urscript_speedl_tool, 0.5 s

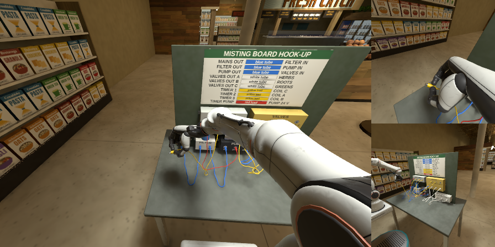R -58 508 450, -39 89 -25, -53 0 85, 0, tips 24 53 155, 26 78 157, 9 64 89, -14 62 79, -31 60 72. Base. Camera 1584, 0 59 81, 100 0 0

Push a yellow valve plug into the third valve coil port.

speedl(in_tool([0.018, 0.022, -0.052, -0.01, 0.00, 0.01]), a=5)
rq_move(255)
set_thumb([-0.001, -0.010, 0.007])
set_index([-0.002, 0.010, 0.008])
set_middle([0.000, 0.000, 0.000])
set_ring([0.000, 0.000, 0.000])
set_little([0.000, 0.000, 0.000])
set_base([0.000, 0.000, 0.000])
